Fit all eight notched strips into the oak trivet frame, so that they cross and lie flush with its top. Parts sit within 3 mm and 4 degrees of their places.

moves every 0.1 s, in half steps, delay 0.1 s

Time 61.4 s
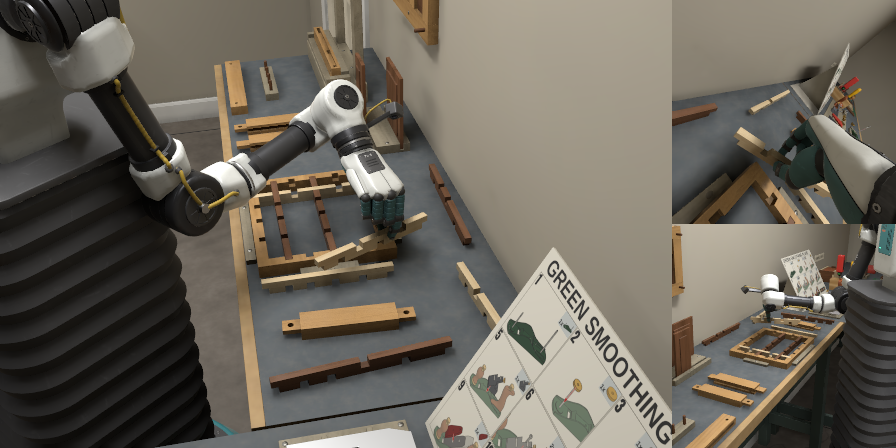C533 R508682522503599485549486414001t515535624i516557625m507545563r490542556l478542550e429650505

B532539459
B525531468
B516520479
B507509490
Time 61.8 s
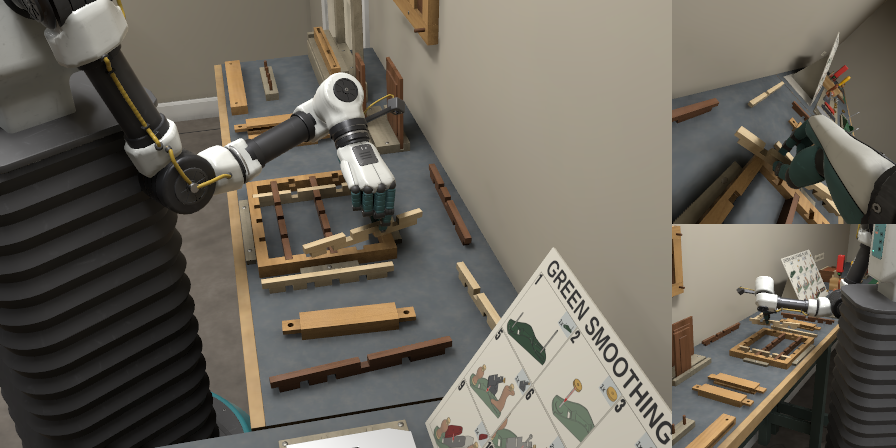C533 R505682527501599485540486409001t516535624i516557625m507545563r490543556l478542550e426650516

B504508492
B507518485
R498496502 B514532472
B519544463
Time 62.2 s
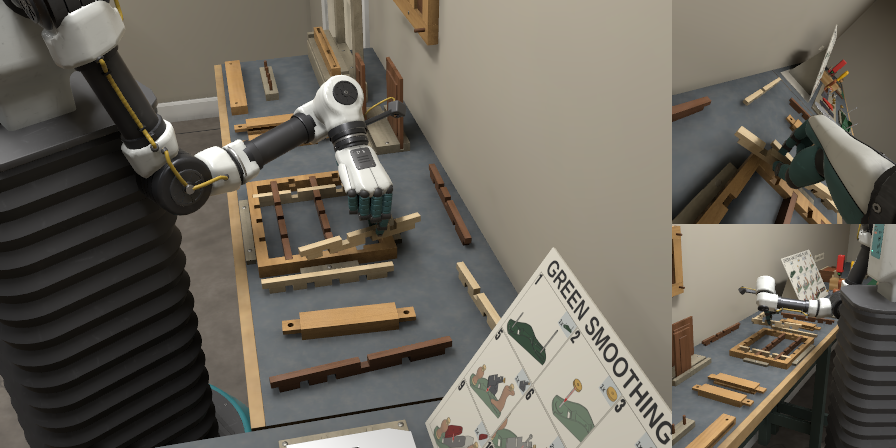C533 R503682525500599486536487407001t516535624i516557625m507545563r490543556l478542550e422650522

B524552456
B526556452
B526556451
B523550456
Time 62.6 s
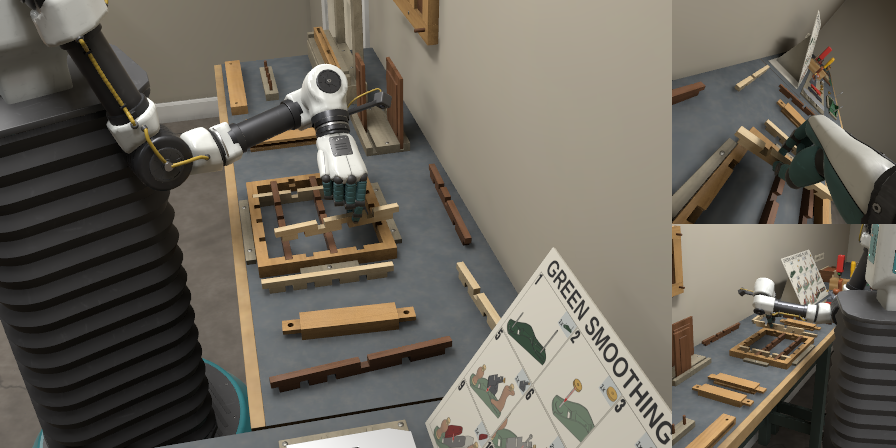C533 R493681535499599485523486404001t516535624i516557625m507545563r490543556l478542550e413650540

B519541464
B514530474
B508518484
hold
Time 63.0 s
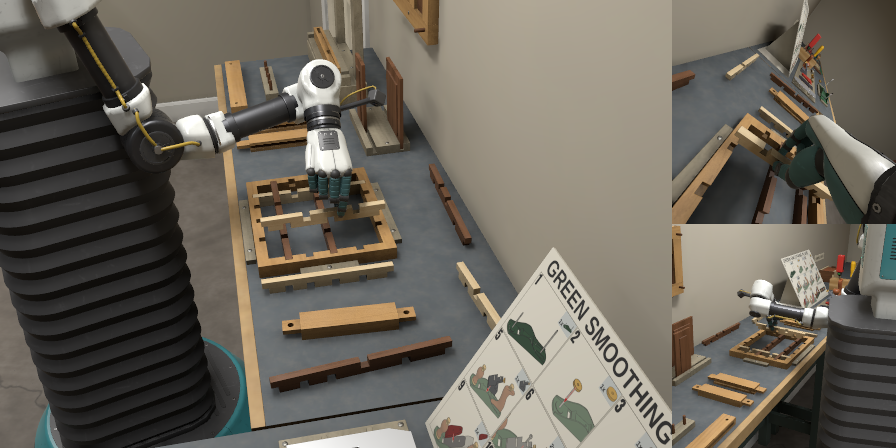C533 R489682539497599485515486402001t516535624i516557625m507545563r490543556l478542550e409650550

hold
hold
hold
hold
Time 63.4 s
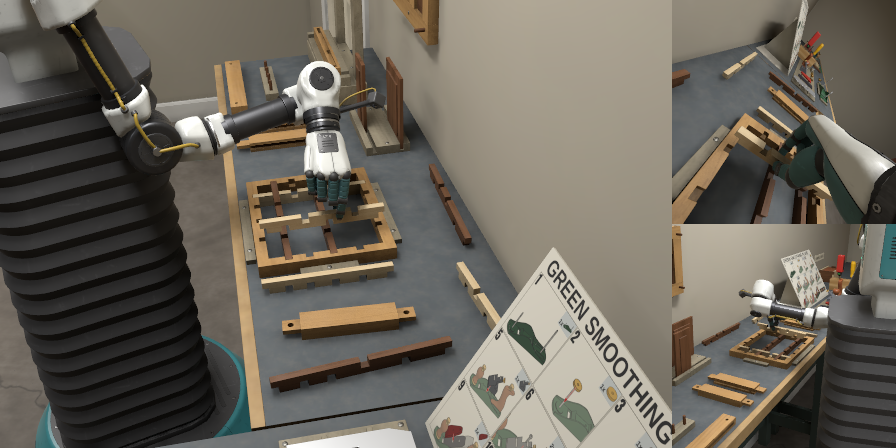C533 R489682537497599486515487402001t516535624i516557625m507545563r490543556l478542550e409650550

hold
hold
hold
hold
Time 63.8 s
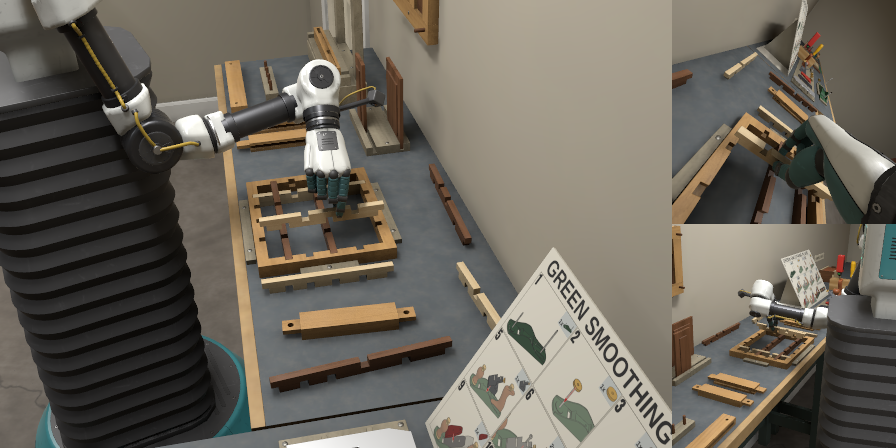C533 R488682539497599486515486402001t516535624i516557625m507545563r490543556l478542550e409650551

hold
Rt501512496i501491497l501499502
hold
hold
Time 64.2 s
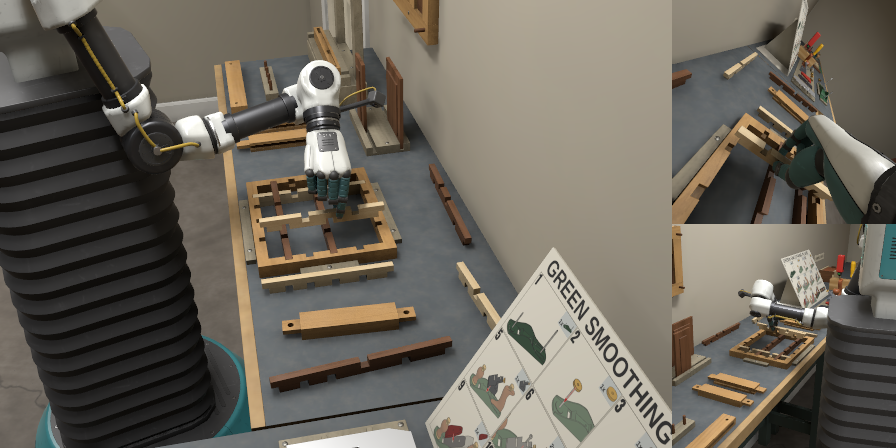C533 R489682538497599486515486402001t516535624i516558625m507545563r490543556l479541552e409650550

Rl501499501
hold
Rl501499501
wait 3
R497498505498498500500
R495500507494496501500
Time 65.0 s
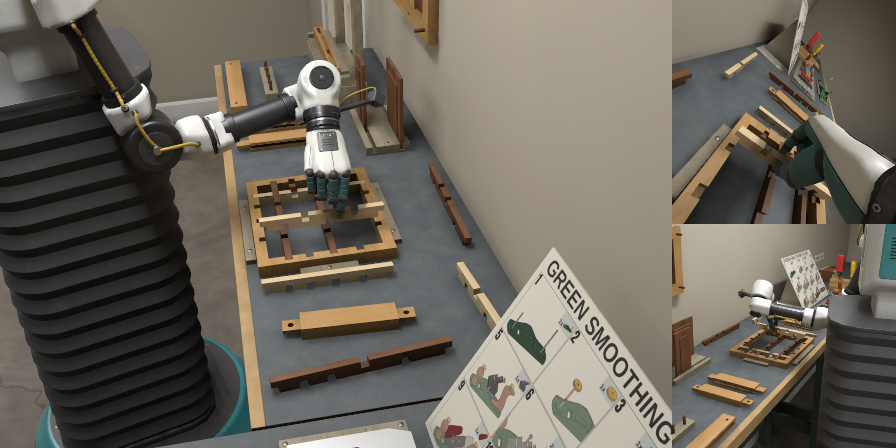C533 R488682538497599485515486402001t516535624i516558625m507545563r490543557l479540553e409650551

R491502509492494503500
R493504509494496503500
R497508505
R498510502
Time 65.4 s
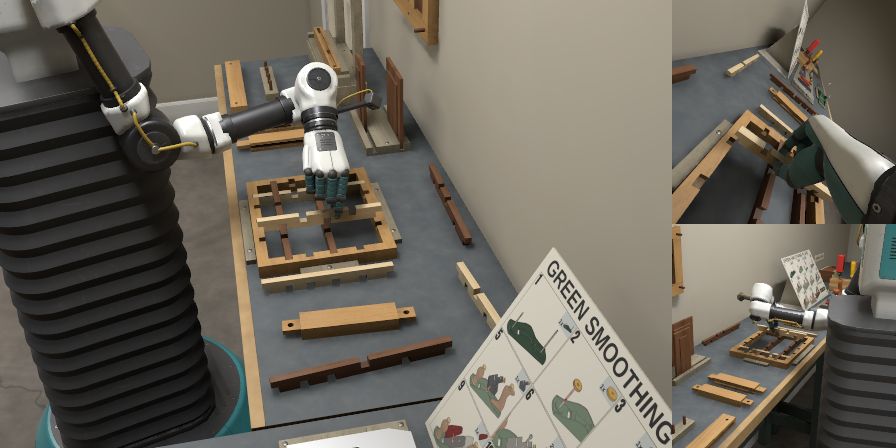C533 R487683540496598482518482403001t516535624i516558625m507545563r490543557l479540553e408650553

R500510500
R498508500
R498508500
R498508502
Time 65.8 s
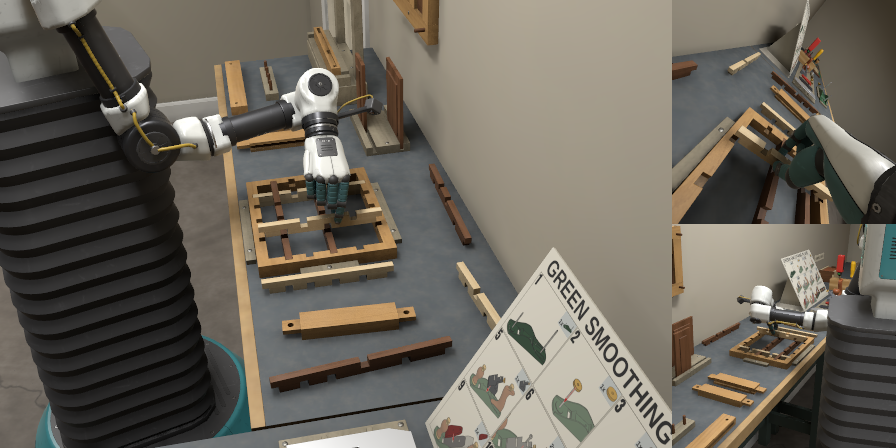C533 R487686539496598482518483403001t516535624i516558625m507545563r490543557l479540553e407650552

R498508502
R498508502
R498510502
R498508502
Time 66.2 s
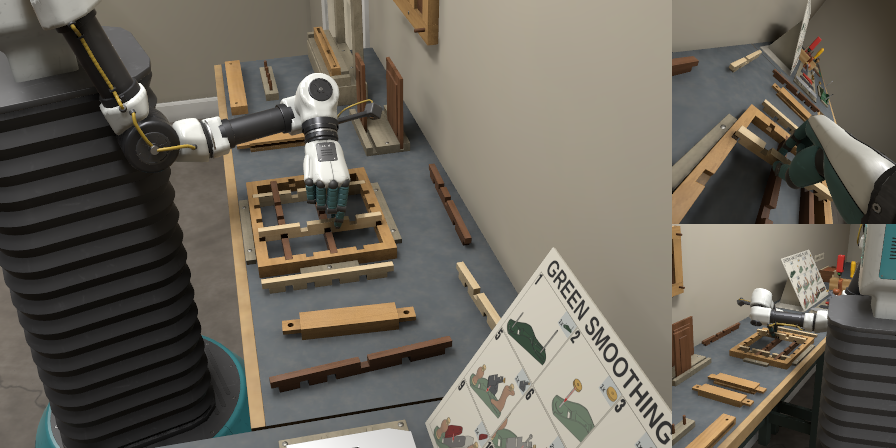C533 R487689540496598482518483403001t516535624i516558625m507545563r490543557l479540553e407650553

R500508500
R498508500
R498508500
R498508502
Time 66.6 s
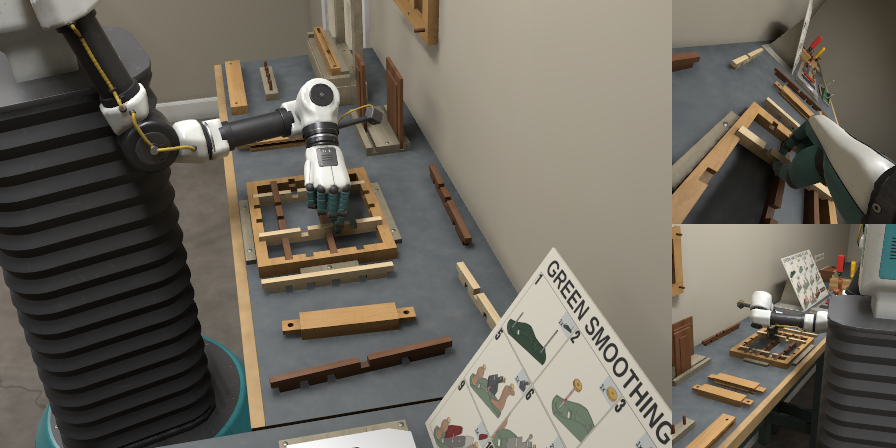C533 R487691539496598482518483403001t516535624i516558625m507545563r490543557l479540553e407650553

R498508502
R498508502
R498510500
hold
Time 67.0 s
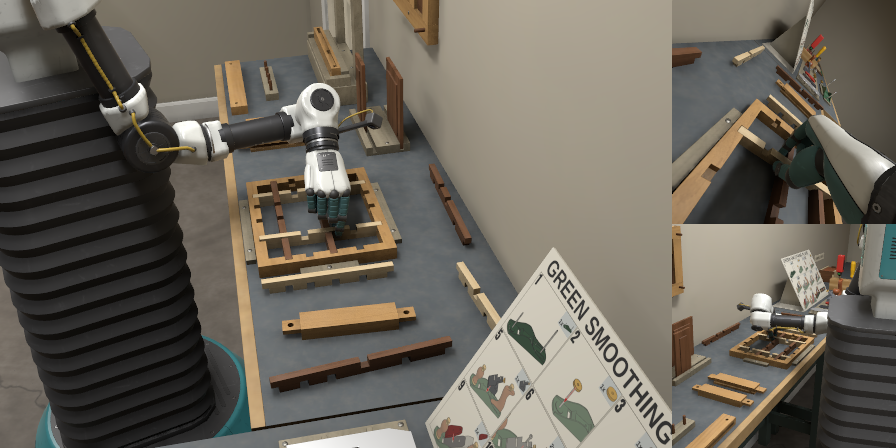C533 R487693540496598482518483403001t516535624i516558625m507545563r490543557l479540553e407650553

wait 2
Rt501510497i501491497l500499501
Rt501505499i501496499
Rt500499500i500501500l500501500
Rt500497500i500503500l500501500
R498500500t500496500i499504500
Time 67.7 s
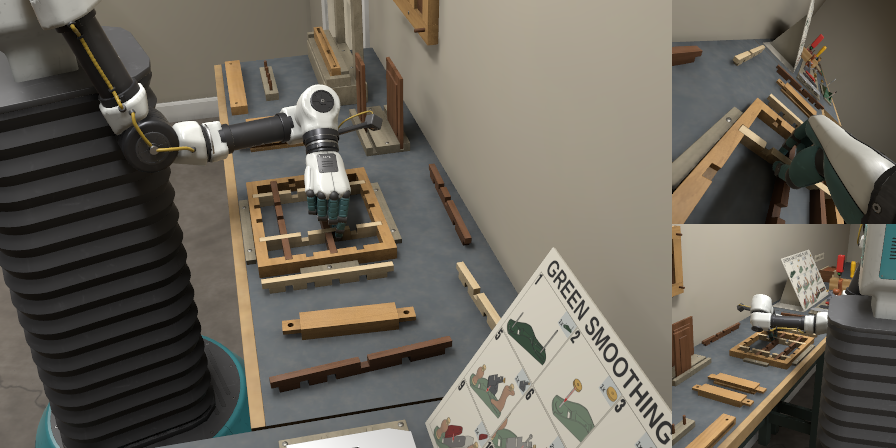C533 R487694540496598482518483403003t516534624i516560625m507545563r490543556l478540553e407650553

Rl501500500
Rm500500502r500499502l501500501
Rt500498500i500502500m500499505r500498504l501499504
Rm500499504r500498506
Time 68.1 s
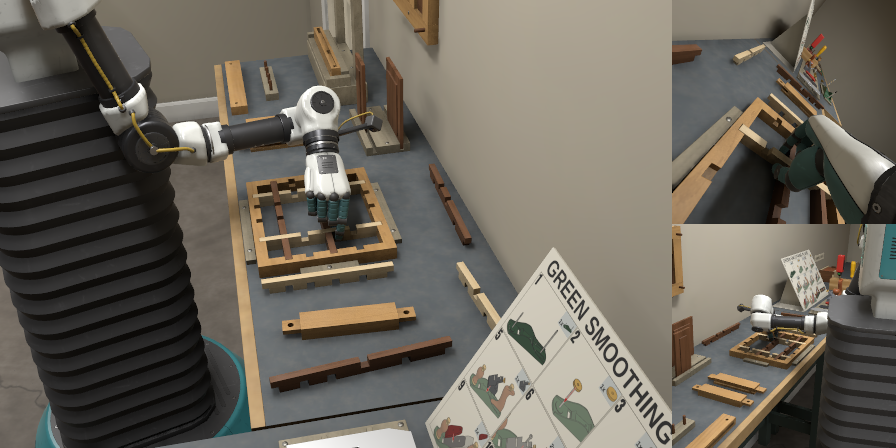C533 R487694539496598482518483403008t515531624i515563625m507544565r490542559l479539554e407650553

R498488502m500499507r500500504l501499503
R498478502m500500504r500501503l500500502
R503462506500496500500m499501504r500500502
R509448507500490498500m499500502r500500502l500500501
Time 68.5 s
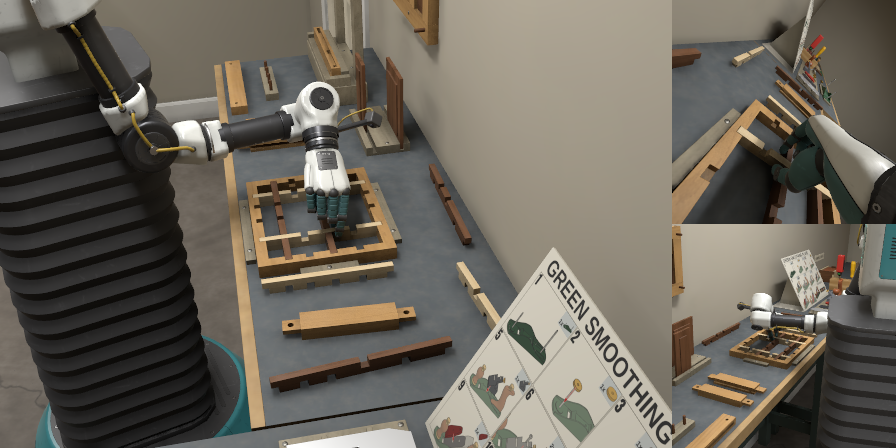C533 R488690540496598482519483403009t515530624i515564625m506544571r490542563l479539558e407650553

R527452517498474498500t500499500m500500502l500500501
R546470526498456498500m500500502r500499501l500500501
R568486537497436496500m500500502r500499501
R581494543499424494500
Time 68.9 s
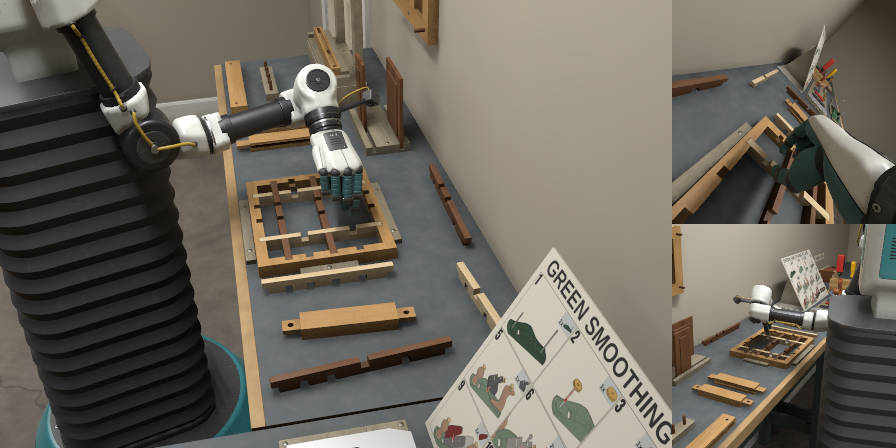C533 R497683544503598481545481413010t515529624i515564625m506543574r490541565l478539559e407650554

R589498548499414494500r500499501
R591498548501412494500
R591498548503410494500
R593498546503412494500
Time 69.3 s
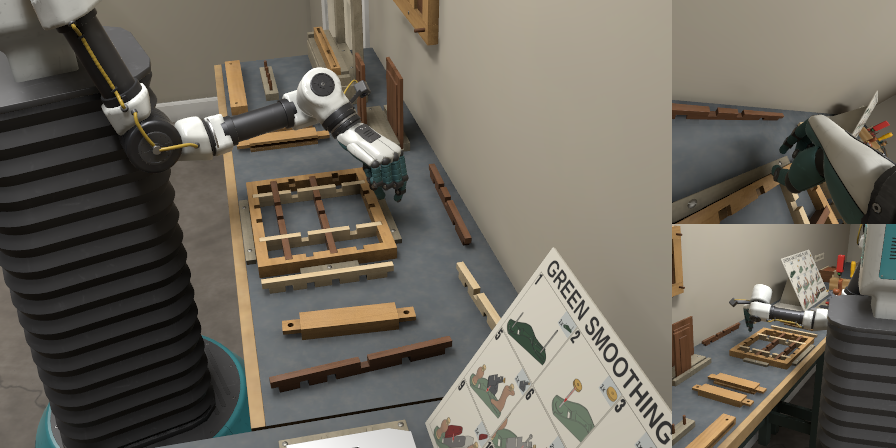C533 R516684554516598487587479454010t515529624i515564625m506543574r490540566l478539559e410649550

R589496542503416494500
R580496539505424493500
R561500530505440495500
R541506521503460495500
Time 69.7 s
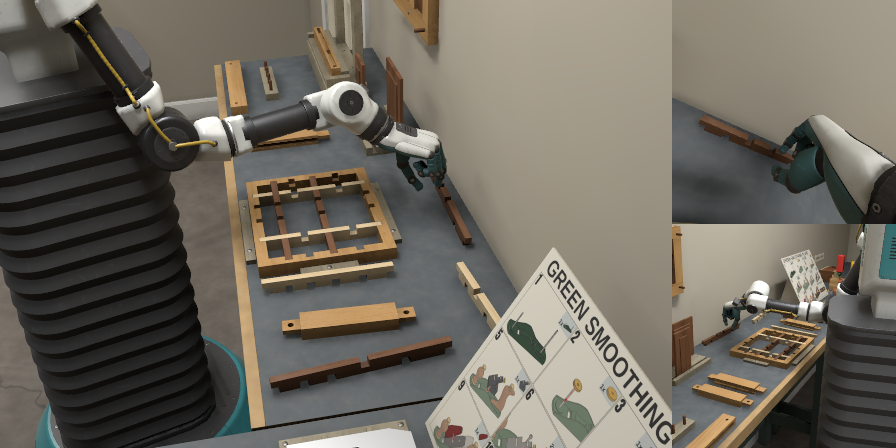C533 R533684562523597500597477504010t515529624i515564625m506543574r490540566l478539559e420645544

R520512511502478498500
R507514505
R498508500
hold
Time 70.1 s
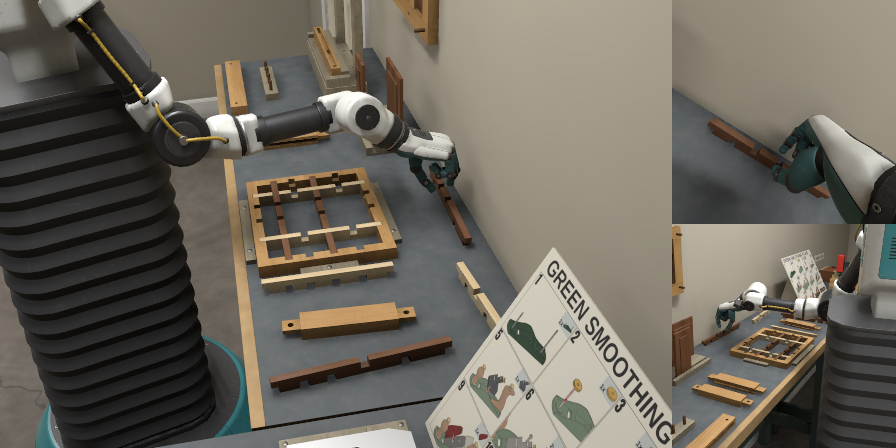C533 R536687564524597503596476513010t515529624i515564625m506543574r490540566l478539559e423644544

R498498500
hold
hold
hold
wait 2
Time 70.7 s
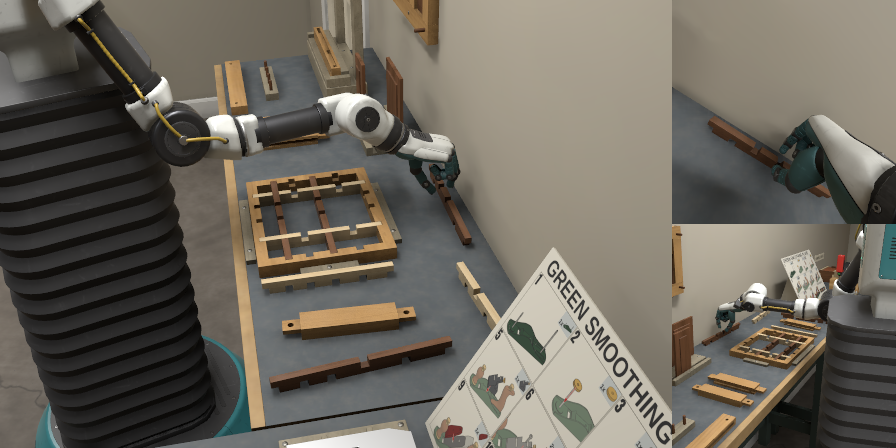C533 R536687564524597503596476513010t515529624i515564625m506543574r490540566l478539559e423644544

hold
R504500501
R510506503
R513518504
R510526503
R504524501
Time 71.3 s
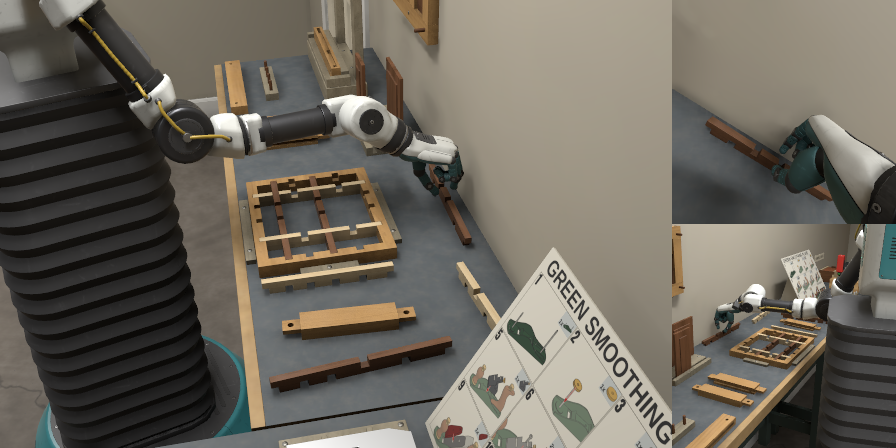C533 R539690564524597503596476513010t515529624i515564625m506543574r490540566l478539559e426643546

R500510502
R496504503
hold
hold
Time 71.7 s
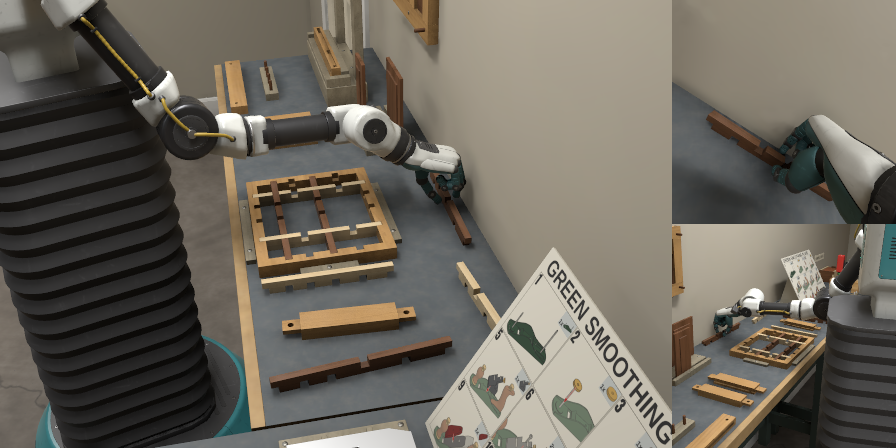C533 R539693564524597503596476513010t515529624i515564625m506543574r490540566l478539559e426642547

R498496500
hold
Rt500503500i500496500
hold
Ri500496500
Rt500503500i501495500
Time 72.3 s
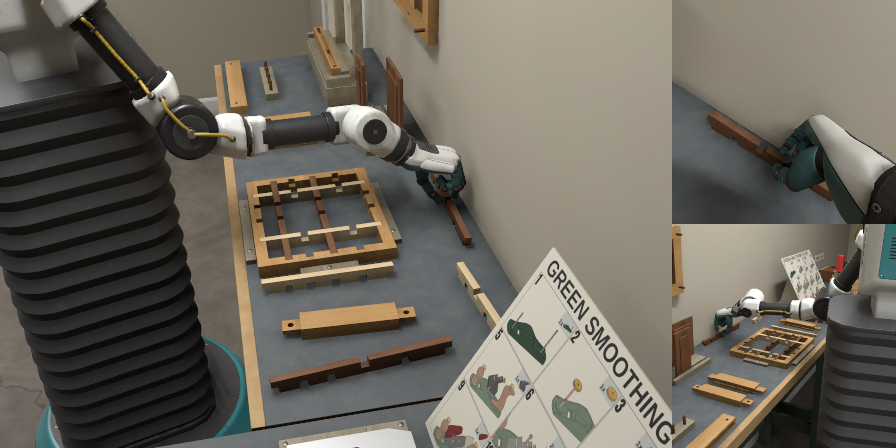C533 R539693564524597503596476513005t515532624i516561625m506543574r490540566l478539559e426642547

hold
Rt499503501i500495500
Rt499500500i500498499
Rt501505498i501494497m500500499r500501499l501501499
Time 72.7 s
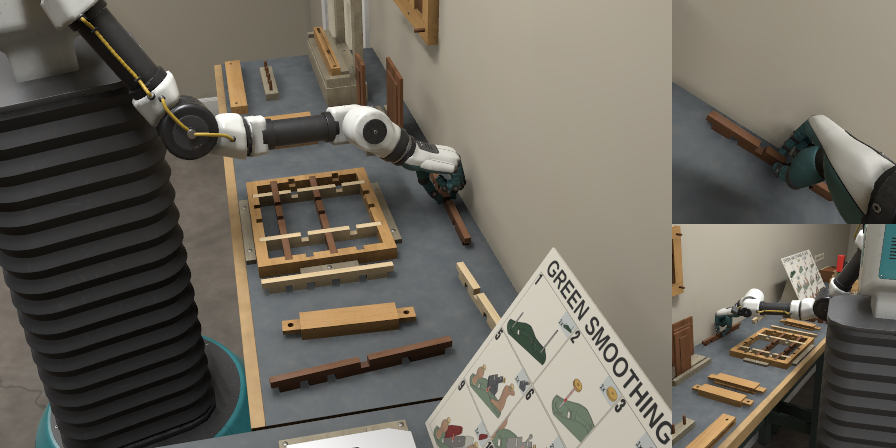C533 R539693564524597503596476513003t515533625i516557626m506543574r490540566l478539559e426642547

Rt502510496i502490496m500500497r500500497l501501497
Rt502512496i502489496
R498490500m500500497r500500497l501500497
R498484500t501511497m500500497r500500497
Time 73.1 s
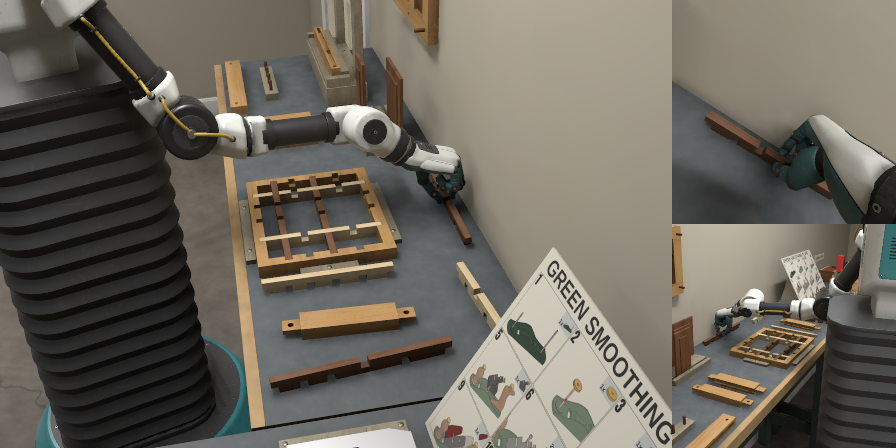C533 R539693564524597503596476513001t516534624i517556625m506543571r490540563l479540556e426642547

R494468501m500500497r500500497l500500498
R490450501m500500497r500500497l500500498
R478442499
R457452496498500502500i501490497m500500497r500501497l500501498
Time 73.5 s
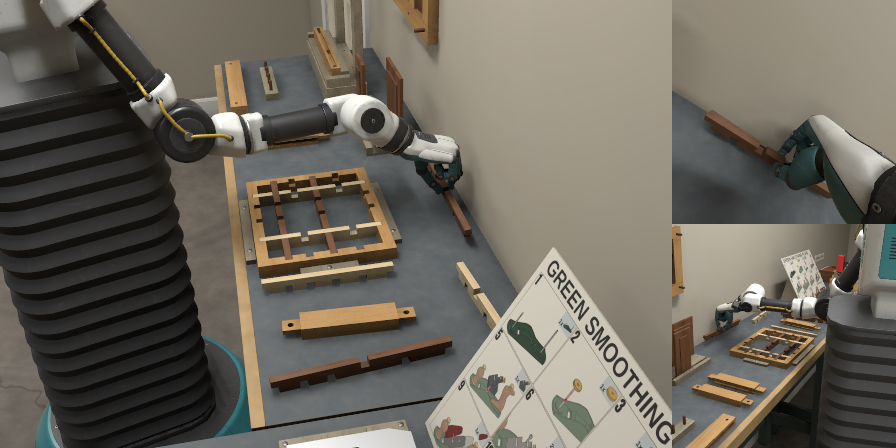C533 R538685564524597503596476513001t516534624i517556625m506544568r490540559l479540553e424644544

R428472492497500506500
R406486491497498508500m500500497
R389496489497498510500r500501499l500501499
R379498488495500511500
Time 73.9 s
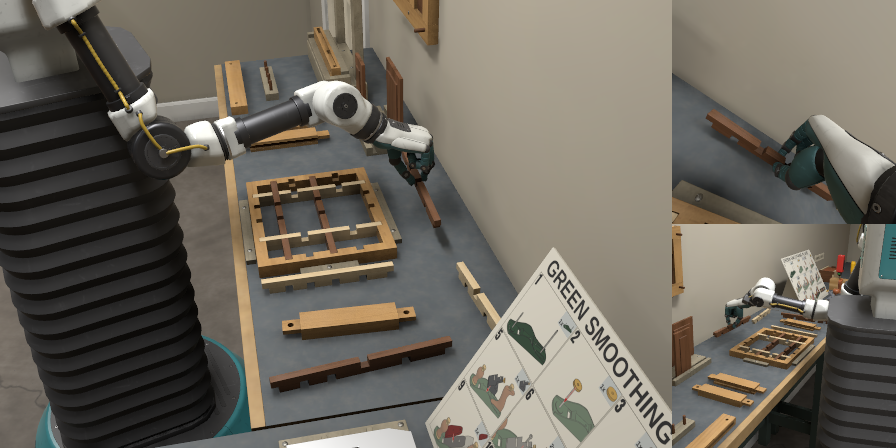C533 R520682562519598501597481514001t515534624i516556625m506544564r490541557l479541552e410649537

R382496490495500511500m500501498r499501499l500501499
R390496491495500509500
R404502491497498508500
R430510493497500506500t501512496r500501499
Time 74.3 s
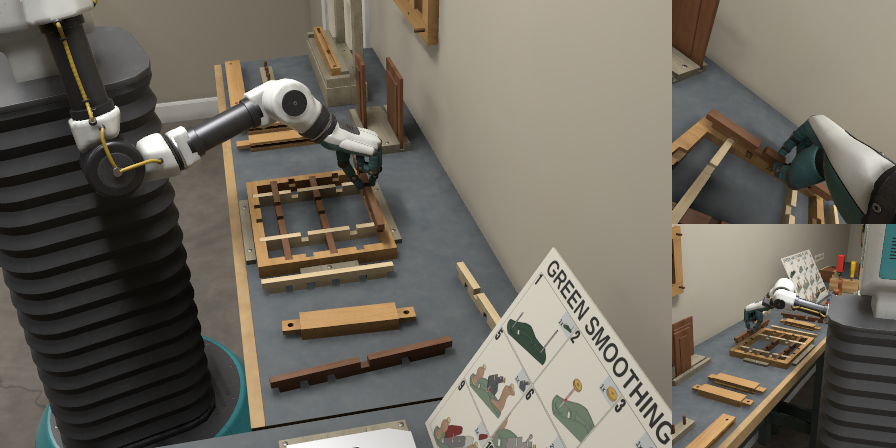C533 R497681560513599498598487514002t515534624i516556625m506545563r490542556l478542551e392651531

R457514498499500506500
R480514501
R494510501
hold
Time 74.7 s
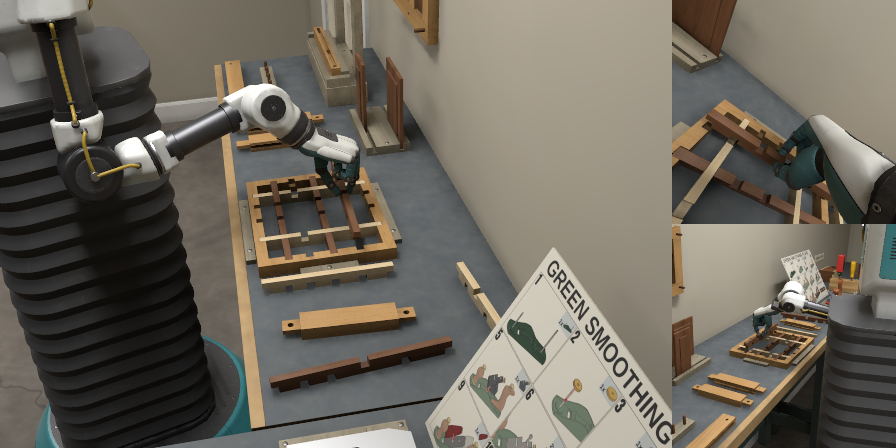C533 R491684559511599498598490515002t515534624i516556625m506545563r490543556l478542551e387651531

hold
hold
Rl501499502
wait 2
Rl501499501
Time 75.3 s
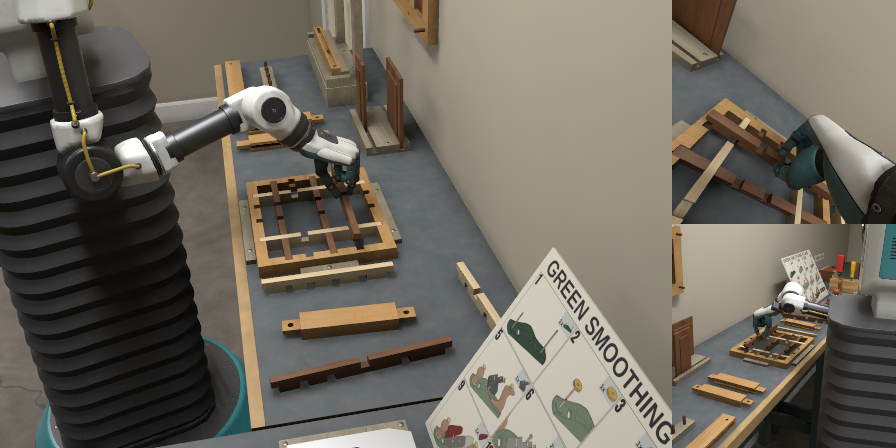C533 R491685559511599498598490515002t515534624i516556625m506545563r490543556l479540553e387651531

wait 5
R500500502
R503502504498498498500
R505504503
R503506504500498498500
R500508502
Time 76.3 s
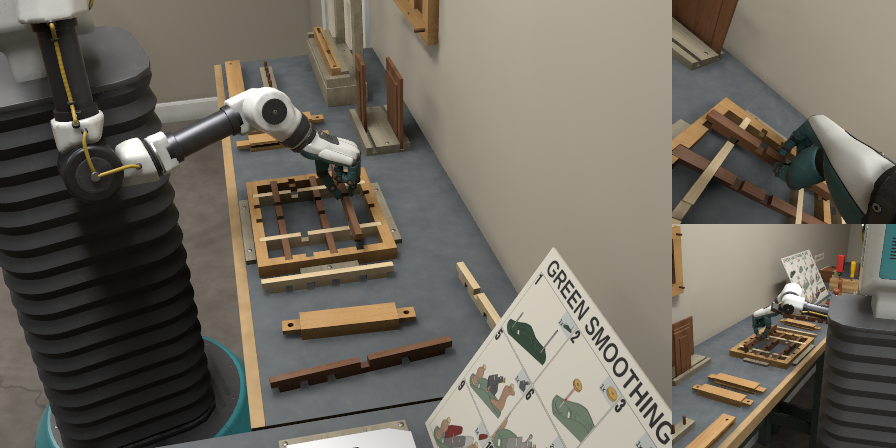C533 R492686559511599497598489515002t515534624i516556625m506545563r490543556l479540553e387651531

R498510500
R500508502
R500508502
R500508502
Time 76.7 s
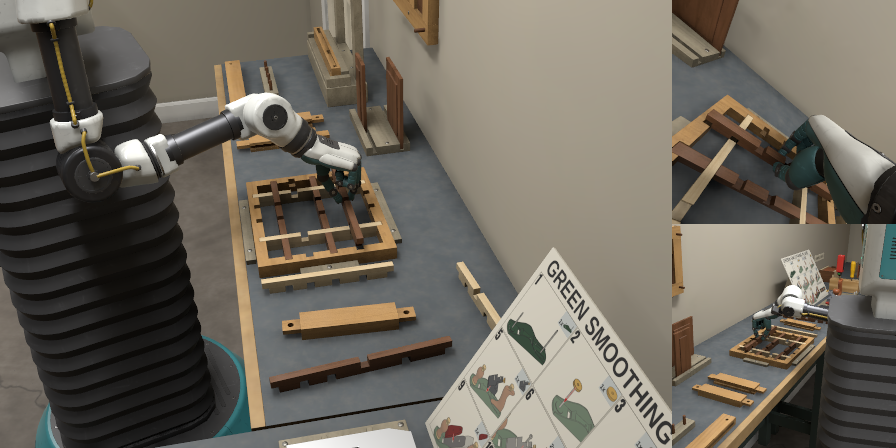C533 R492688559512599498598489516002t515534624i516556625m506545563r490543556l479540553e387651531

R498508502
R498508502
R498508502
R500508502
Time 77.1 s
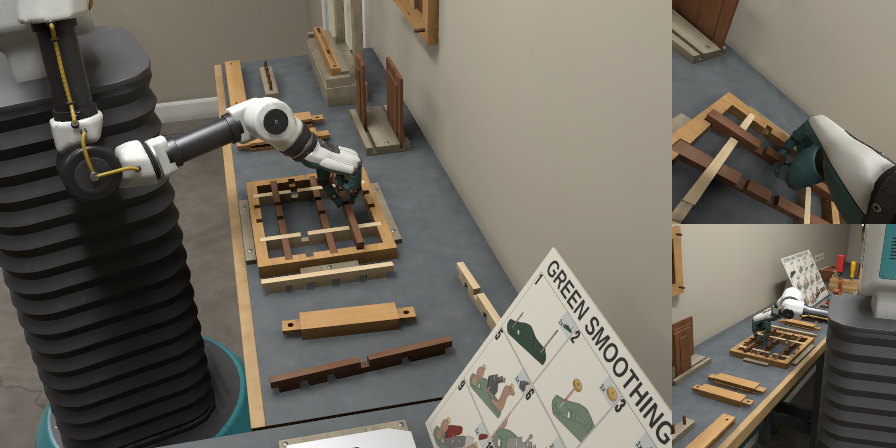C533 R492690559512599498598489516002t515534624i516556625m506545563r490543556l479540553e387651532

R500506502
R500506502
R498508502
R498508502
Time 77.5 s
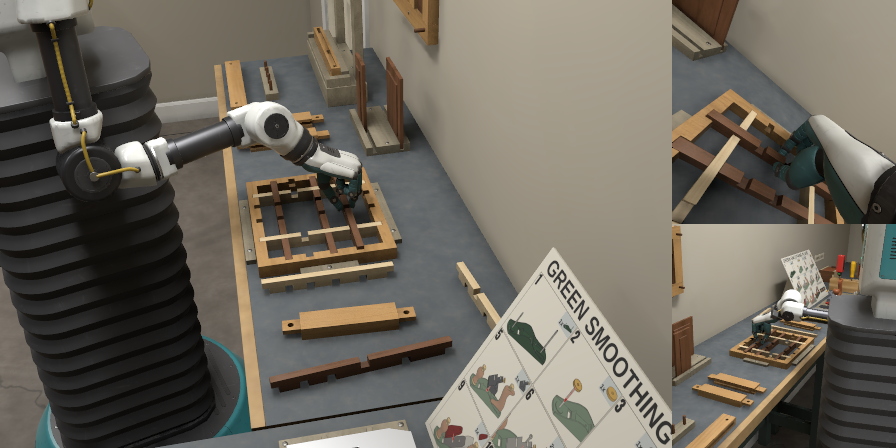C533 R492692559512599498598489516002t515534624i516556625m506545563r490543556l479540553e386652532

R498508502
R500506502
hold
hold
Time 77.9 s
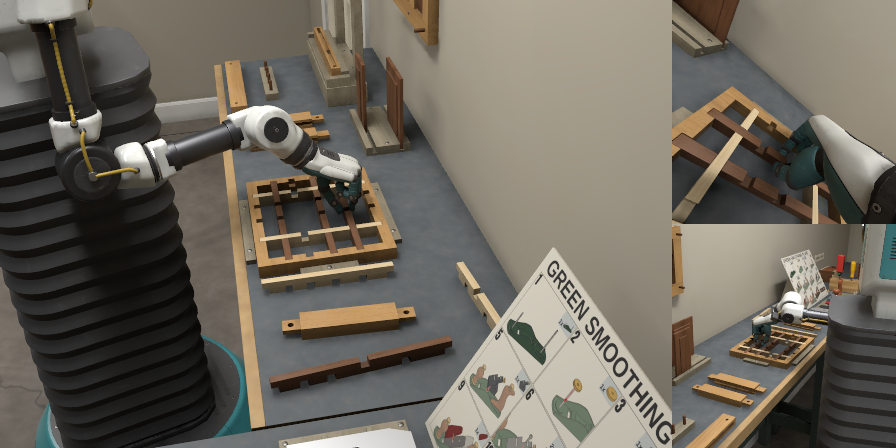C533 R492694559512599498598488516001t515534624i516556625m506545563r490543556l479540553e386652532

hold
Rt501506498i501495498l500499500
Rt500501500i500500501l500500501
Rt500498500i500502500l500501500
Rt500496500i499504499l500501500
Rt500496500
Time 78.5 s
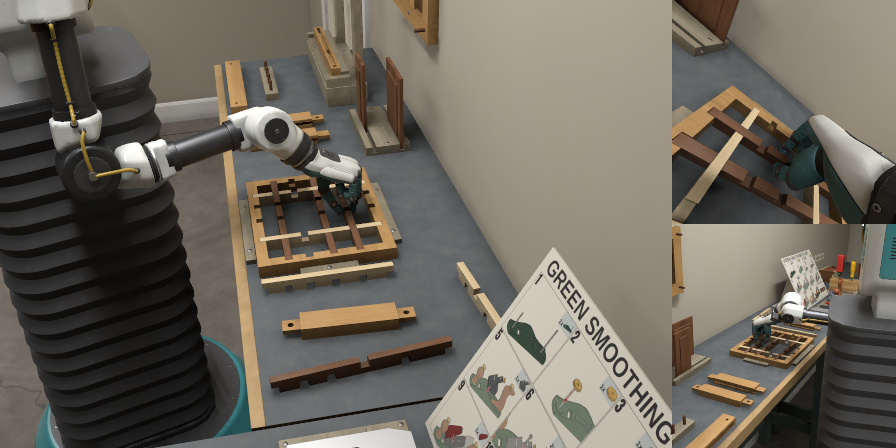C533 R492694559512599498598489516004t515532624i516558626m506545562r490543556l478540553e386652532

hold
Rt500499500i499504500m500499505r500498504l501499502
Rm500499504r500499504l501499504
R498490502t500500501i500503501m500499507r500500505
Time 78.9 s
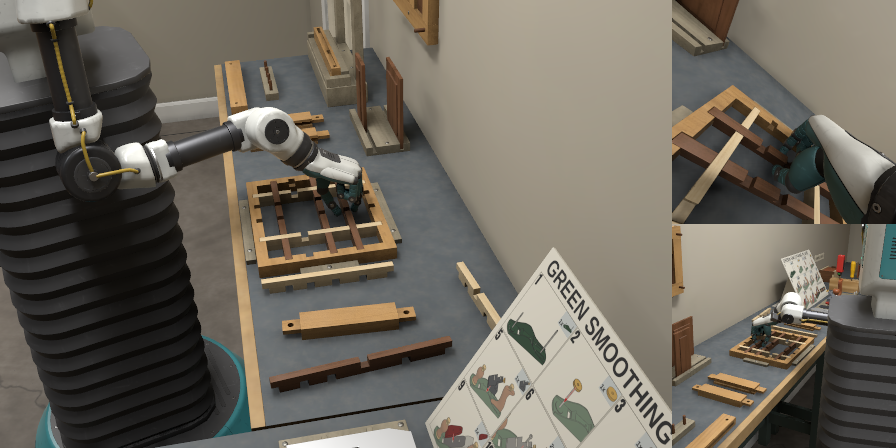C533 R492694559512599498598489516009t515529624i515563625m507544565r490541558l478540554e386652532

R498480502m500500504r500499505
R502464498m500500503r500499505l500500502
R507448491m500500502r500499503
R521448475500502502500m500500502r500500502l500500502
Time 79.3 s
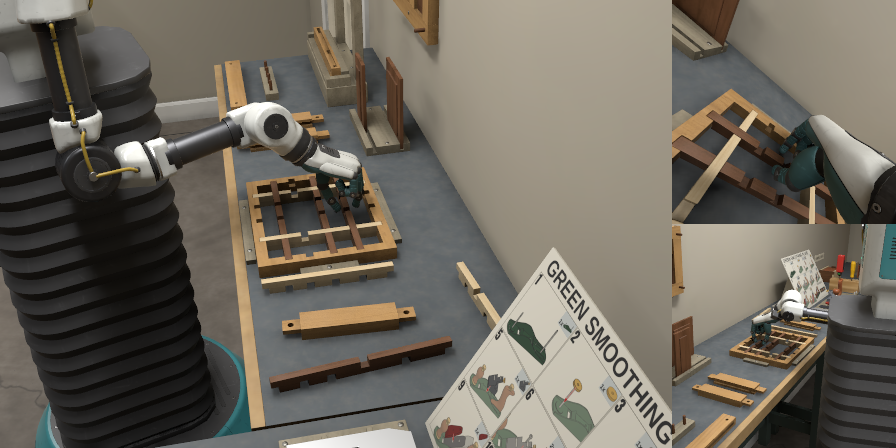C533 R492690559512599498598489516010t515529625i515565626m507543570r490540564l478539557e387651530

R538464452501504504500t500499500m500500502
R557482430501506506500m500500502r500500501
R569494412501508506500m500500502l501500501
R577496403501510506500m500500502
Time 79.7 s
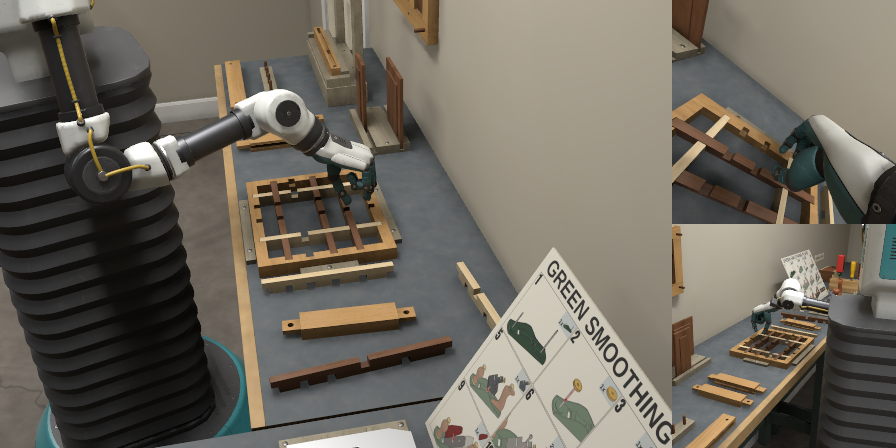C533 R501684547509600498599492513011t515529625i515565626m507543573r490540566l478539559e399645515

R579496398501510506500
R579494398501510504500
R579496398501510504500
R577496401501510506500
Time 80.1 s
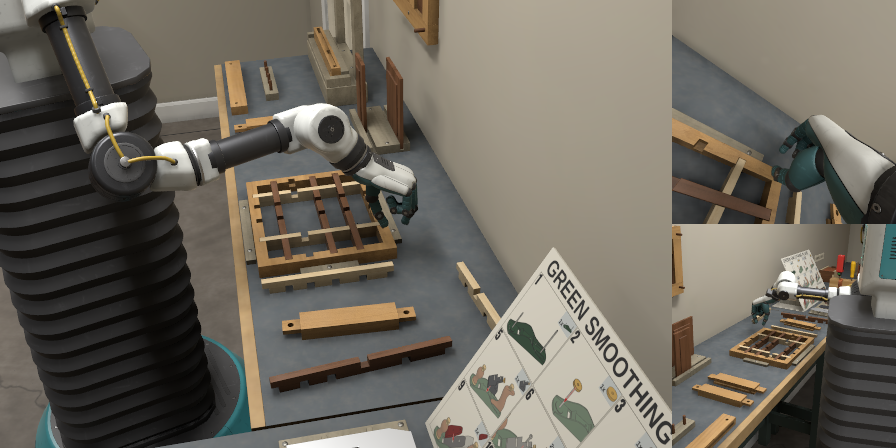C533 R517684526504600499600496506011t515528625i515565626m507543574r490540566l479539560e414635505

R577496401501510506500
R568496410501508504500
R558496423500506502500
R541496446500504502500
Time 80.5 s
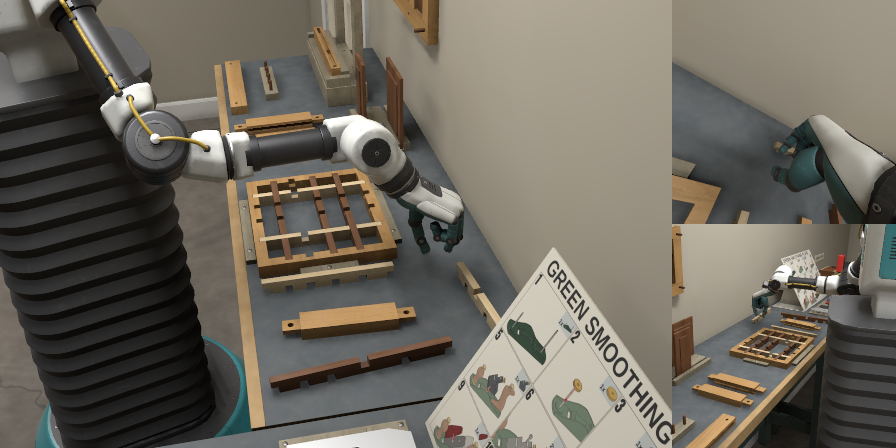C533 R532684506500600500600500499011t515528625i515565626m507543574r490540566l479539560e429628507

R522496471
R507496489498502500500
hold
hold
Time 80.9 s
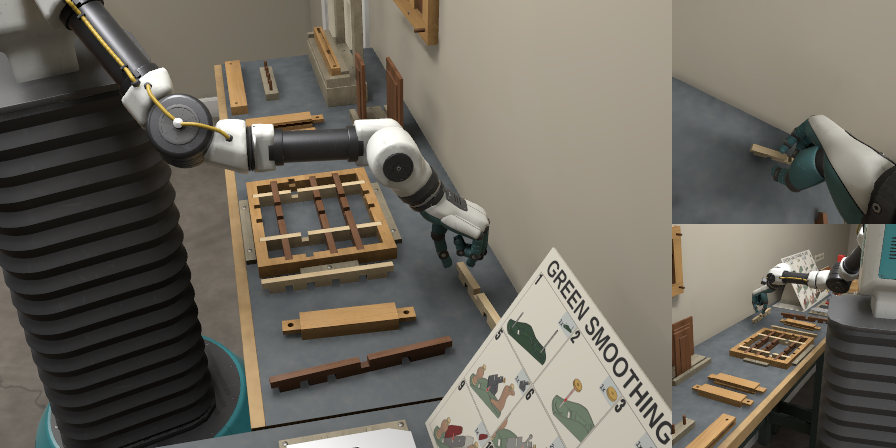C533 R537684500499600500600501497011t515528625i515565626m507543574r490540566l479539560e433626510

R498496502
hold
B499499501
B497496503
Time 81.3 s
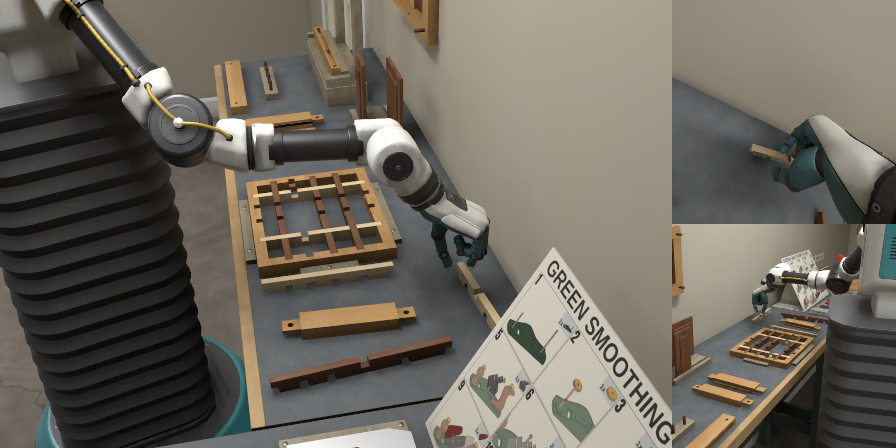C533 R537684500499600500600501497011t515528625i515565626m507543574r490540566l479539560e433626510

B493492506
B489487510
B486482513
B483478516
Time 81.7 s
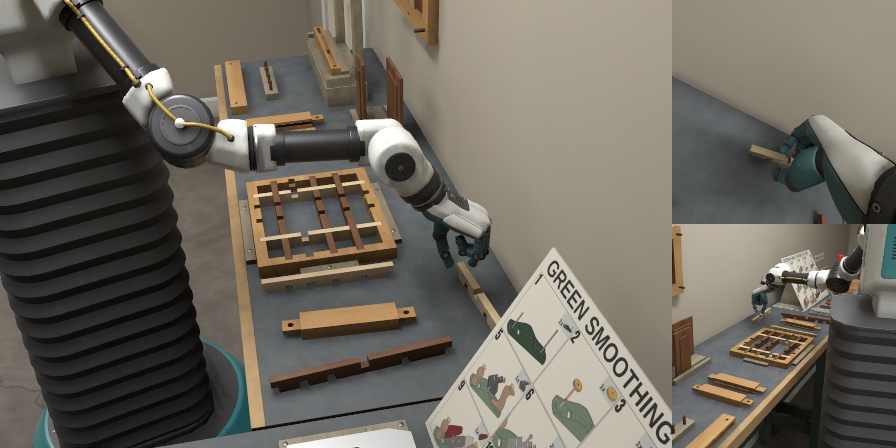C533 R537684499499600500600501500011t515528625i515565626m507543574r490540566l479539560e434626505

B480475518
B477471521
B476469522
B475468524
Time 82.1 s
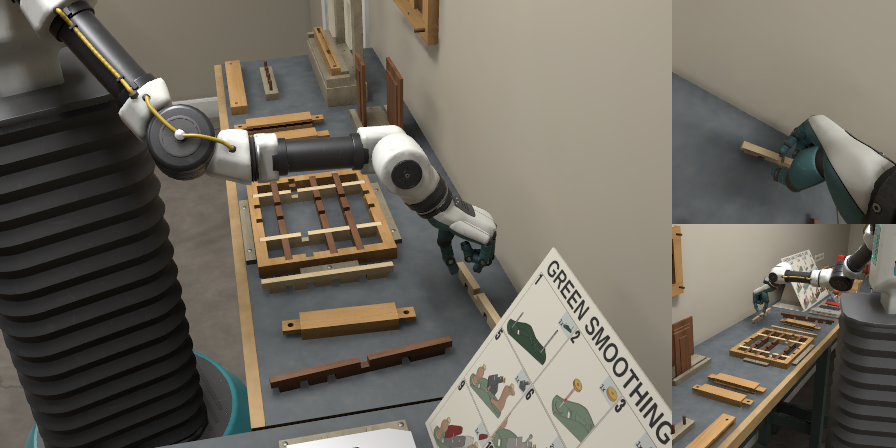C533 R539684495499600500600501505011t515528625i515565626m507543574r490540566l479539560e435626495

B475467524
B474466525
B474467524
B475468523
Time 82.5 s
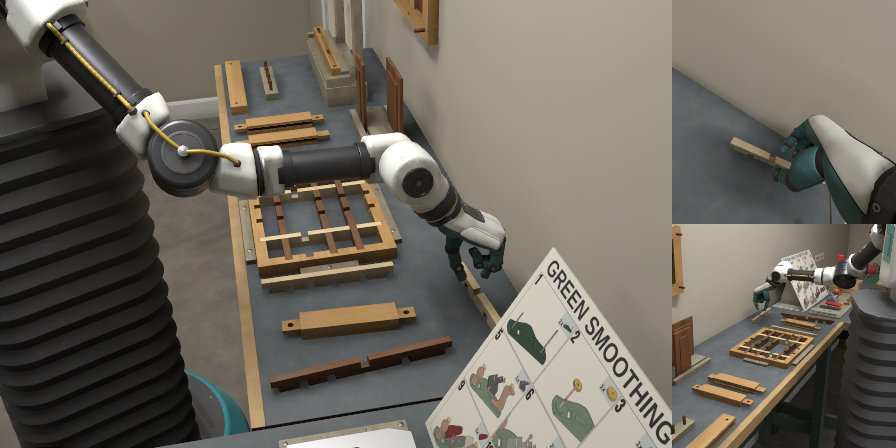C533 R542684490499600500599501512011t515528625i515565626m507543574r490540566l479539560e438626483

B477470522
B478472521
B480475519
B483478516
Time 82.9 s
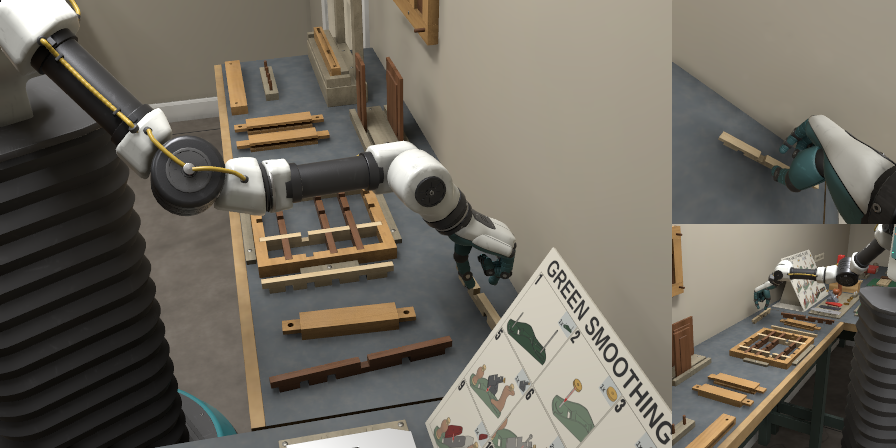C533 R544684486499600500598501519011t515528625i515565626m507543574r490540566l479539560e441626473

B486483513
B489487510
B493491507
B497495503
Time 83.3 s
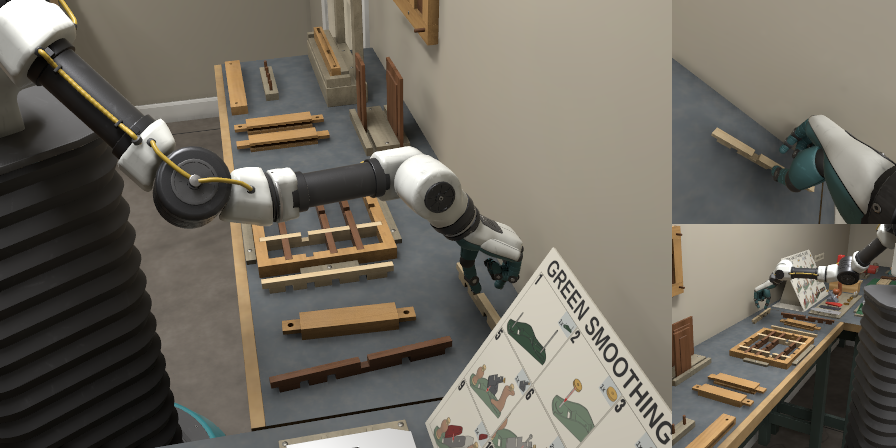C533 R545684484499600500597501522011t515528625i515565626m507543574r490540566l479539560e443626468

hold
hold
hold
hold
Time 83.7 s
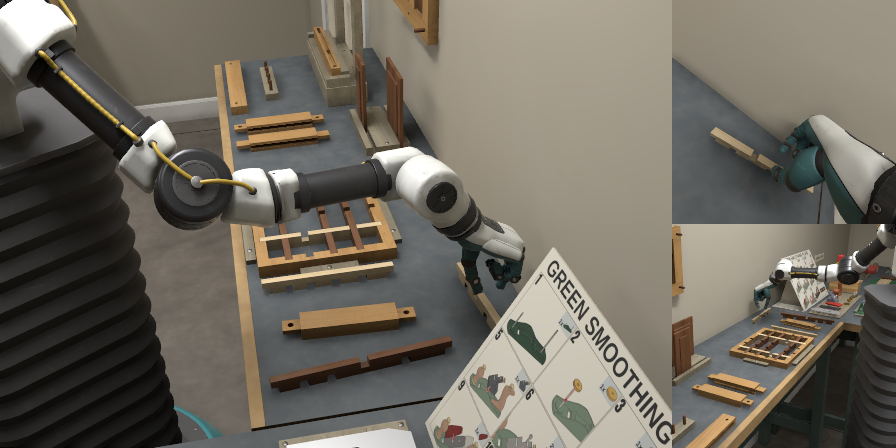C533 R546684484499600500597501523011t515528625i515565626m507543574r490540566l479539560e443626467

hold
hold
hold
hold
